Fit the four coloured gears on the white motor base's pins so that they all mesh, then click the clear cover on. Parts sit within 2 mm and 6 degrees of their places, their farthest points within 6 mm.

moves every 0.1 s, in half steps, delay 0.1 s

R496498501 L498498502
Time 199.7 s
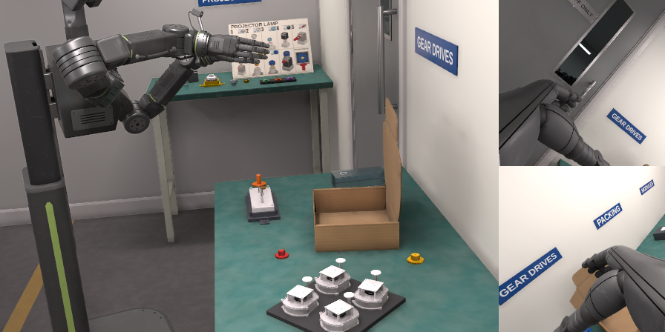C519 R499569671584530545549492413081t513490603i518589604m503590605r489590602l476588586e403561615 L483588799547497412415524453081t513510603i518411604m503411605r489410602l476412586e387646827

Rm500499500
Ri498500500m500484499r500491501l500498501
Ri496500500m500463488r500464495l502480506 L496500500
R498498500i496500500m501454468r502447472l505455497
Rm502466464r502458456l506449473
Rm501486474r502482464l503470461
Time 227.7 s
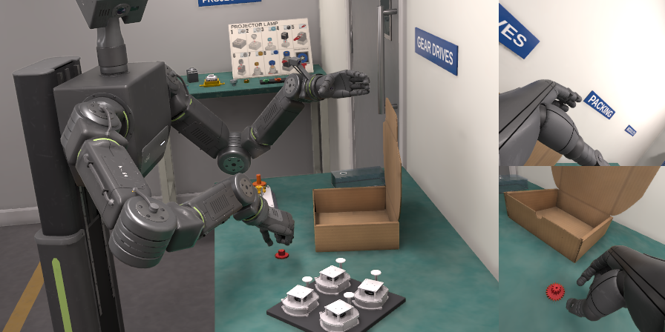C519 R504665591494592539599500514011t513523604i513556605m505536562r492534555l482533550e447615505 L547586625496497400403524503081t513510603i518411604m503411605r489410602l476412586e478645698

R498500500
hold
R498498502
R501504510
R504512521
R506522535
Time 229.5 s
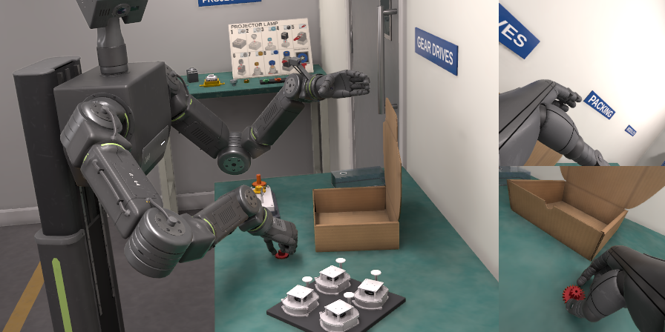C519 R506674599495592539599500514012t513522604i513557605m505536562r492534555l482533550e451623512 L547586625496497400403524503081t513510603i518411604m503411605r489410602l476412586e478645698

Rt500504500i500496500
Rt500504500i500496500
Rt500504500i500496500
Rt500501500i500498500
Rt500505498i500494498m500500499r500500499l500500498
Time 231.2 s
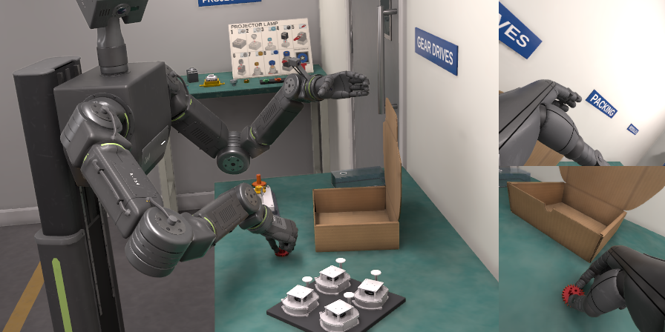C519 R506672599495592539599500514003t513528604i513551605m505537556r492534550l482533545e452622511 L547588627497500400403523503081t513510603i518411604m503411605r489410602l476412586e477645700

R535420573498486500500 L485576587537490507500
R540418584500484500500 L489582593541488507500
R539420589500482498500 L499584593543488509500
R535424593500484498500 L509582592543490509500
R526438602500484498500 L523580591541490511500
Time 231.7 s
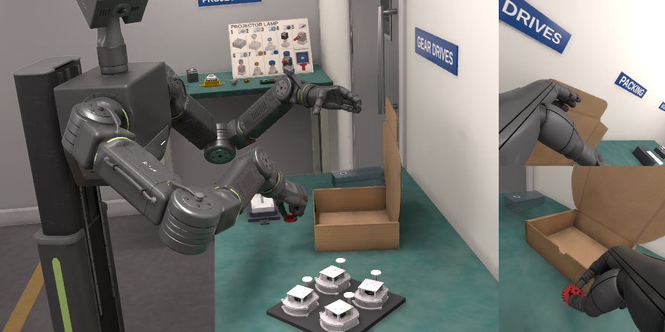C519 R513656614491592538597500524004t513528604i513551605m506538555r492534549l482534544e467617521 L545605645505526403402518500081t513510603i518411604m503411605r489410602l476412586e466642717

R512454612500482498500 L531578592541488511500
R500476619500482498500 L535578593541488511500
R489488624502484498500 L537578591543488509500
R477500622502484498500 L544576588543488509500
R469506619502484498500 L550576585543488511500
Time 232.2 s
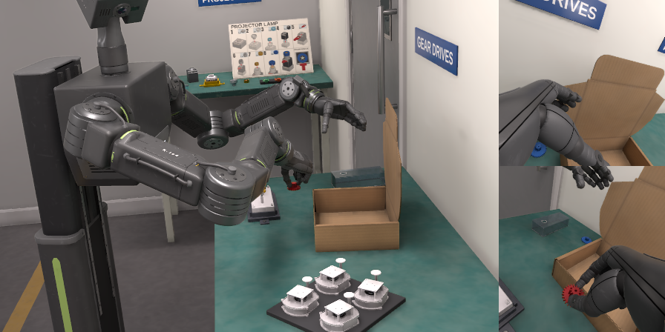C519 R516647638487592536593499536004t513528604i513551605m506538555r492534549l482534544e481613540 L552623666509554416401511496081t513510603i518411604m503411605r489410602l476412586e461634727

R456514613502484498500 L559574580541488513500
R443522606502484498500 L565574577541488513500
R431528598502484498500 L570572571541488513500
R429532590500484498500 L568570567539488511500
R434530577500486498500 L561560558535488510500
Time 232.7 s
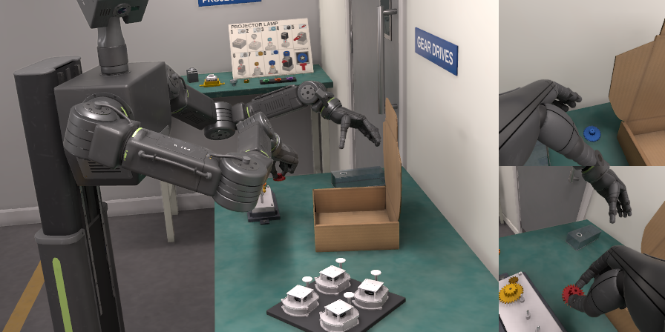C519 R507651663483592535588498547004t513528604i513551605m506538555r492534549l482534544e486617561 L566641684509577437401504490081t513510603i518411604m503411605r489410602l476412586e468629728

R446526562500488498500 L551550547529490508500
R463526540 L538536533524492505500
R479524520502496500500 L526524521516496504500
R491518505 L513512510510498501500
hold
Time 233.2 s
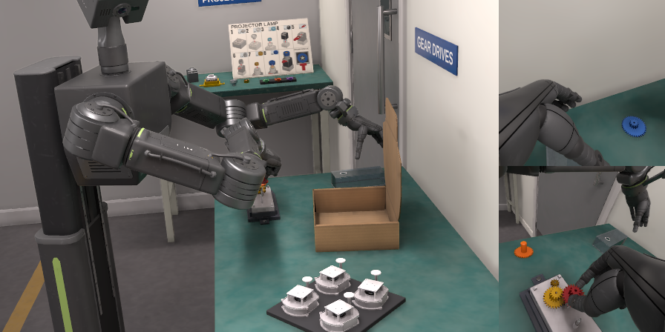C519 R497657676481592534584498554004t513528604i513551605m506538555r492534549l482534544e484620572 L576653695507589455401500485081t513510603i518411604m503411605r489410602l476412586e477627723

hold
L498496498
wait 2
R498500498
R498502498
R498506498
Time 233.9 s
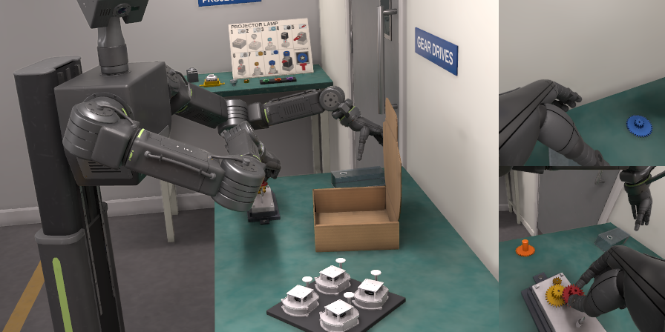C519 R497658676480592534584498554004t513528604i513551605m506538555r492534549l482534544e484621572 L577653696507590457401500484081t513510603i518411604m503411605r489410602l476412586e478627723

R498508498
R498508498
R498510498
R496510498
R496512498
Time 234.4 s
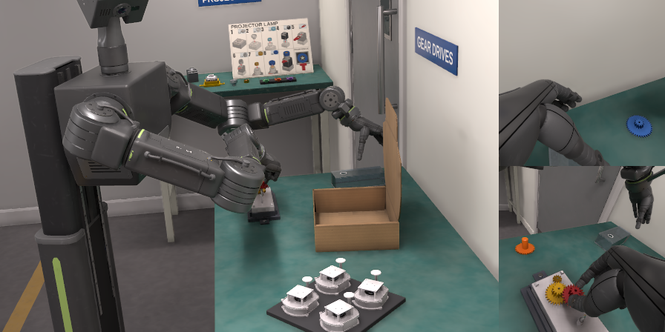C519 R497660676481592534584498554004t513528604i513551605m506538555r492534549l482534544e484622572 L577653696507590457401500484081t513510603i518411604m503411605r489410602l476412586e478627723

R496512500
R498512500
R498512500
R498510498
hold
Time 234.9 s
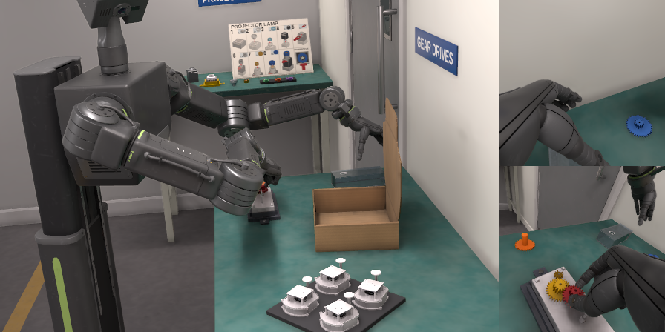C519 R497663676480592534584498554004t513528604i513551605m506538555r492534549l482534544e483623572 L577653696507590457401500484081t513510603i518411604m503411605r489410602l476412586e478627723

hold
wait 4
R496500498
hold
hold
hold
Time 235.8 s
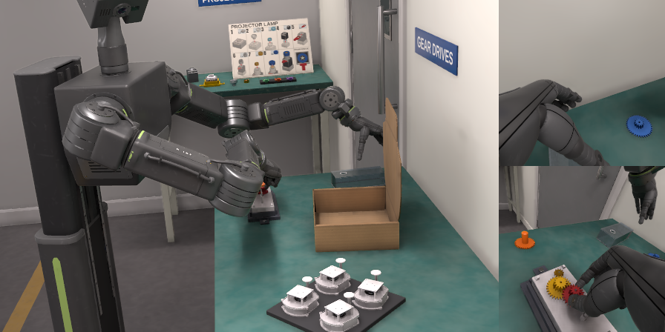C519 R497664676481592534584498554004t513528604i513551605m506538555r492534549l482534544e483624572 L577653696507590457401500484081t513510603i518411604m503411605r489410602l476412586e478627723

hold
Li499500500m500506500r500501500
R498498498 Li498500500m500528495r500517501l501507503
Li496500500m501547477r501544490l503531505
Li496500500m502542464r502552464l506551488
Lm502522468r502535457l505544464
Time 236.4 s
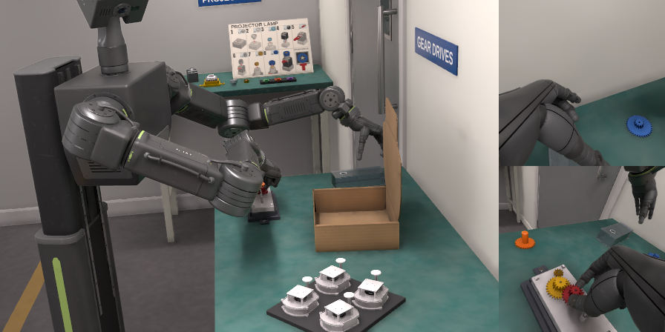C519 R497664676480592534584498554004t513528604i513551605m506538555r492534549l482534544e483624572 L577653696507590457401500484067t513510603i515411604m503451591r490444598l478434591e478627723

Lm501506482r501511467l504521461
Lm500502493l500502478
Lm500500495r500500496l500499493
Rt500505499i501495499r500501500 L497500496t500498501i500503501m500500497r500500498l500500498
Rt500502500i500498500r500501500 L498506486t500492501i500508501
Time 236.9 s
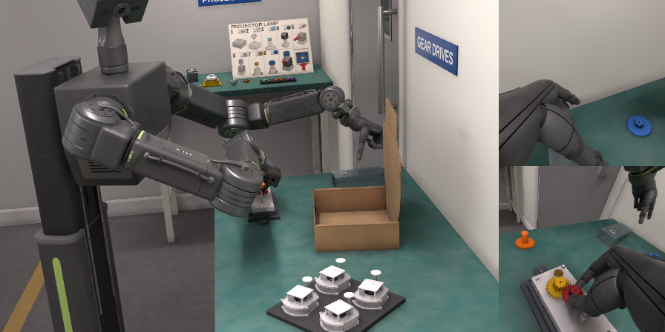C519 R497664676480592534584498554004t513528604i513551605m506538555r492535549l482534544e483624572 L577653696507590457401500484060t513510603i513413604m505463563r491466557l482467551e478627723

Rt500499500i500501500r500499500 L497516471502498500500t500489501i500512501l500500499
Rt500499500r500499500 L496530451t500489501i500510500
Rt500498500i500502500 L496542435
R498498498t500497500i500502500 L494544431502500500500t500496499i500506499
R498492498t500496500i500504500 L496540437t500496498i500509499
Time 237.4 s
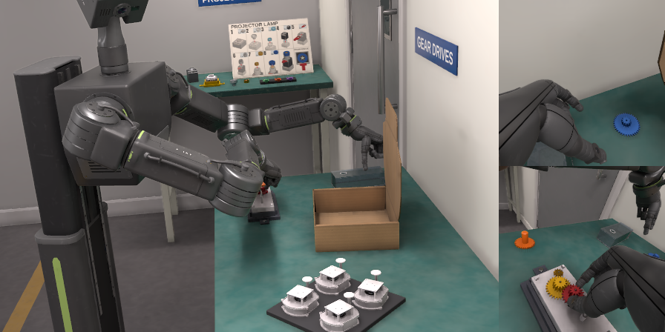C519 R497664676481592534584498554007t513526605i513554606m506538555r492534549l482534544e483624572 L577659688507590457401500483039t513497606i513427606m505463563r491466555l482467550e478630720

R499478496i500503500m500500502r500500502l500500501 L496530453t500492499i500511500
R501464488500504500500t500498500r500500503l500500503 L496520467t500490500i500510500
R513454459500516500500m500498504r500500503l500499503 Lt500489500i500505500
R529452425500530500500t500499500m500499504r499500503l500500502 Lt500496500i500501500
R541452396500540500500m500500504l500500501 L497498496502498500500t500491499i501512498m500500499r500500499l500500499
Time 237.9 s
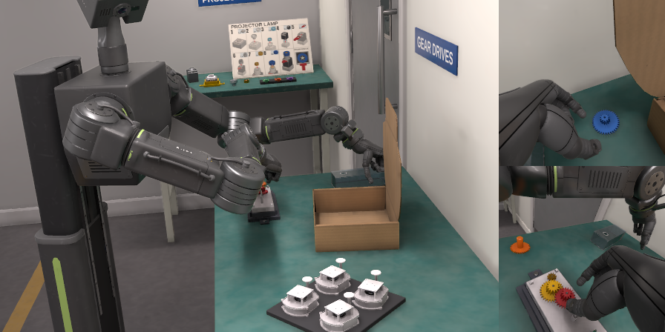C519 R498658672482592535587498550012t513523605i513557606m506536558r492534552l482533547e484622570 L577665680507590458401500484021t513485605i513440605m505463563r491466555l482467550e478634715

R547452383500546500500m500500502r500500502l500500501e509460412 L498498498t500499500i500502500m501500500r500499500l501500500
R547452379500548500500m500500502l500500501e515428411 Lt499496500m501500500r500500501
R549452379500548500500r500500501l500500501e517400413 L498498500t501487497i501510497m500500499r500500499l500500499
R549458377498548500500r500500501e510390417 Lt500499500i500498500m499500500r500500501l499500500
R549464377498548502500e502386422 Lt500502501i499496501r500500501l500500501
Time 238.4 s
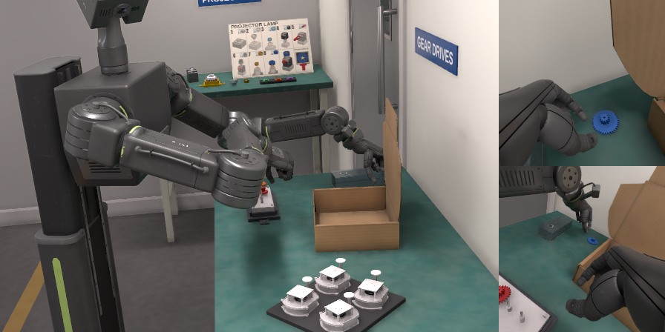C519 R509648648495592539598497518012t513522605i513557606m506536562r492534555l482534549e486611552 L577665679507591459401500483006t513475603i514449604m506463562r492466555l482467550e478634715

R550476373500548502500e491394426 Lm500500501r500500501l501500501
R550486371500548502500l501499501e482408431 Ll501500500
R550494369500548502500e474432432
R552496371498548502500e471444440
R552498371498548502500e469456444
